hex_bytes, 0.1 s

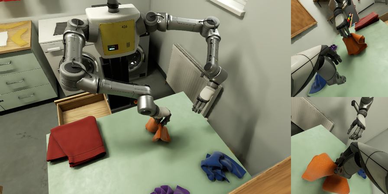R 125 789 507, 3 100 -5, 91 0 41, 5, tips 16 32 135, 26 52 135, 6 55 136, -11 52 132. L 359 776 609, -11 99 -13, 59 17 79, 50, tips 13 -18 134, 25 -84 135, 7 -84 135, -11 -84 132. Base. Camera 1748, 3 75 66, 100 -5 0

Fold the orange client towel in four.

7FF8047F5800800800FEC800800800800800800800800800800800800800800800800800800845800800800800800800800800800800800800800800800
